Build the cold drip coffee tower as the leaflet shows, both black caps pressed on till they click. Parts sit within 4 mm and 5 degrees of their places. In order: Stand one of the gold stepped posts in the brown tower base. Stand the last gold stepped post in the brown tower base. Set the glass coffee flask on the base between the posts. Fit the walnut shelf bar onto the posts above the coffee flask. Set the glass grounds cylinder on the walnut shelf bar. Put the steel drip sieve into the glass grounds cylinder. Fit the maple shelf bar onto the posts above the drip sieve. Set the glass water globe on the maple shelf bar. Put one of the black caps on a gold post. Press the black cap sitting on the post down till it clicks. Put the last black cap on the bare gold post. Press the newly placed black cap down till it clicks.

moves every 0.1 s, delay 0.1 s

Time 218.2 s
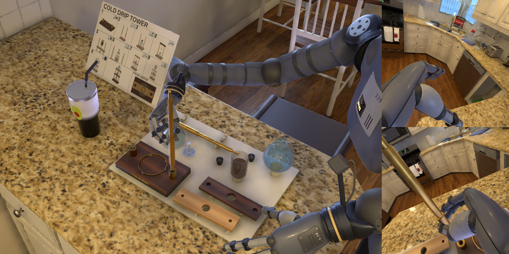C543 R488724480534551421408501460013t514533624i523561625m506561625r490543556l478542551e571709542 L528666363438559551566505574096t515512623i521394624m504394625r487393622l472396602e611708334

R500501500501500500500
R500502501502500499500
R500503501
R500504500
R500506500
R500506500
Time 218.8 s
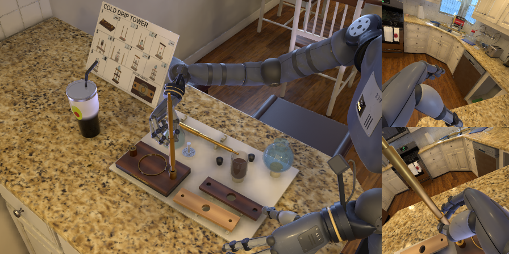C543 R488725481535553422408502460013t514533624i523561625m506561625r490543556l478542551e570709542 L528666363438559551566505574096t515512623i521394624m504394625r487393622l472396602e611708334

R501505500
R501504500
R500505500t502518493
R500505500
R500505500
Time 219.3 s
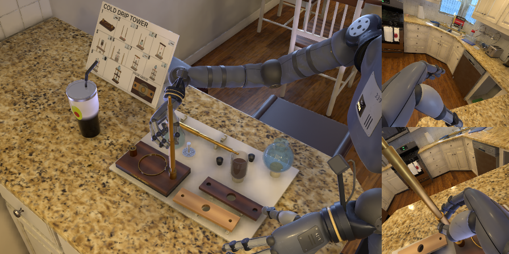C543 R488728481535552422408502460013t514533624i523561625m506561625r490543556l478542551e571710541 L528666363438559551567505574096t515512623i521394624m504394625r487393622l472396602e611708334

R500505500
R501505500
R501505500
R500505500
R500505500
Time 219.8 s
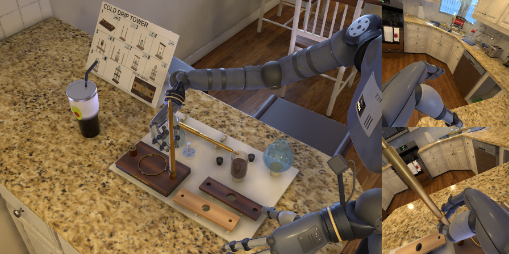C543 R488732480535552422408502460013t514533624i523561625m506561625r490543556l478542551e571711540 L528666363438559551566505574096t515512623i521394624m504394625r487393622l472396602e611708334

R500503500
hold
hold
Rt502512497i500494498m500494498
Rt500503500i500499500m500499500
Rt500499500i500501500m500501500
